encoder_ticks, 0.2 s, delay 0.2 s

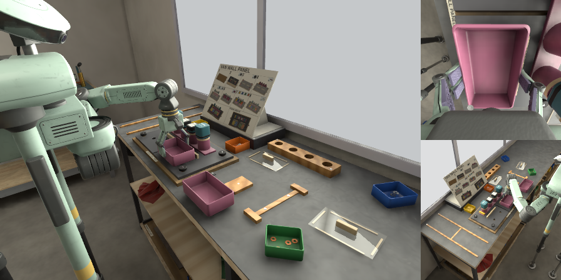R joints -90 102 71 135 68 94 43, 524 106 63, 0 0 -100, 100 -1 0, 97. Torso joints 583. Base. Camera 163 -751 514, 48 77 -42, 83 -55 -7
1025,3211,2856,3584,2822,3123,2536,97,583,0,0,2048

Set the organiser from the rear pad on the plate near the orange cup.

1024,3205,2867,3589,2833,3116,2535,92,583,0,0,2048
